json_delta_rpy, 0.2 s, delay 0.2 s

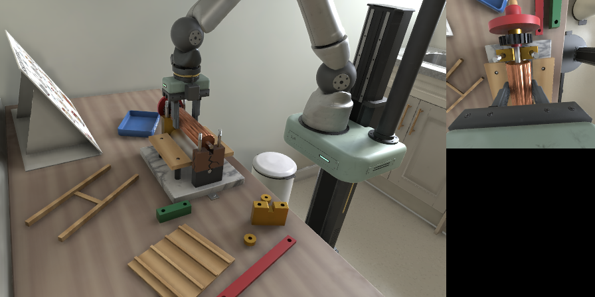R 514 -63 129, 0 1 -100, -100 1 0, 44. Base. Camera 851 637 506, -48 -72 -50, -86 51 8

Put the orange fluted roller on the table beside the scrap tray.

{"arm": {"position": {"x": 0.0, "y": 0.1, "z": 28.7}, "grip": 0.31}}
